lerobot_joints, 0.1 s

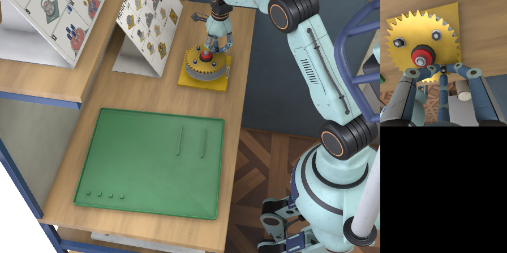R joints 46 35 81 7 58 81, 391 -415 99, 1 0 -100, -65 -76 0, 16, tips 0 -16 147, 14 8 146, -14 8 146. Torso joints 274. Base. Camera 290 795 1255, 9 -59 -81, -98 -17 1
{"j1.pos": 46.3, "j2.pos": 34.9, "j3.pos": 81.1, "j4.pos": 6.8, "j5.pos": 58.3, "j6.pos": 80.8, "grip.pos": 12, "thumb_x.pos": 0.0, "thumb_y.pos": -16.0, "thumb_z.pos": 146.7, "index_x.pos": 14.0, "index_y.pos": 8.1, "index_z.pos": 146.3, "middle_x.pos": -14.4, "middle_y.pos": 8.1, "middle_z.pos": 146.4, "t1.pos": 274.1, "forward.pos": 0.0, "left.pos": 0.0, "turn_left.pos": 0.0}

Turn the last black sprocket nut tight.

{"j1.pos": 46.3, "j2.pos": 35.0, "j3.pos": 81.0, "j4.pos": 7.0, "j5.pos": 58.4, "j6.pos": 54.4, "grip.pos": 12, "thumb_x.pos": 0.0, "thumb_y.pos": -15.4, "thumb_z.pos": 146.7, "index_x.pos": 13.5, "index_y.pos": 7.5, "index_z.pos": 146.2, "middle_x.pos": -13.7, "middle_y.pos": 7.8, "middle_z.pos": 146.3, "t1.pos": 274.1, "forward.pos": 0.0, "left.pos": 0.1, "turn_left.pos": 0.0}
